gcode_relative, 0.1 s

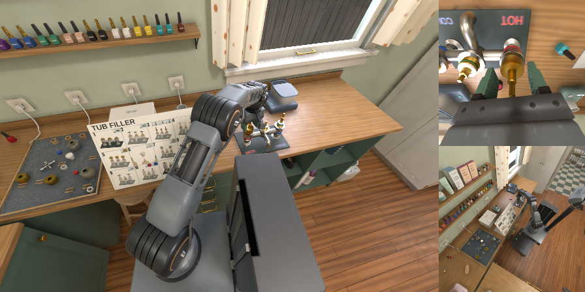R -262 -486 142, 0 0 -100, 94 35 0, 55. Base. Head -95 52. Camera -67 91 739, -5 -61 -79, -100 9 0

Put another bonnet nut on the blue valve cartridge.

G91 G1 X1.5 Y0.7 Z16.8 A0.0 B0.0 C0.2 S55.4
